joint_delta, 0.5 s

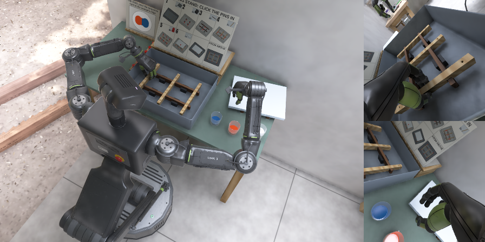R joints 92 75 -56 97 99 -89 -5, 448 -376 982, 0 0 -100, 87 50 0, 29, tips 15 25 124, 23 69 125, 6 68 125, -10 40 66, -21 39 59. L joints 89 50 -80 98 117 -69 -47, 459 130 848, 5 -5 -100, 4 100 -5, 11, tips 15 -32 124, 24 -58 125, 7 -58 126, -10 -43 56, -22 -42 51. Torso joints 235. Base. Camera -415 -462 2002, 51 21 -84, 46 -89 6

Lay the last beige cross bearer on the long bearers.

R500500500500500500500499t500499500i500500500m500500500r500500500l501500500 L495503499505497505500489t501488497i498506498m499506497r500500500l500500500 B500500500
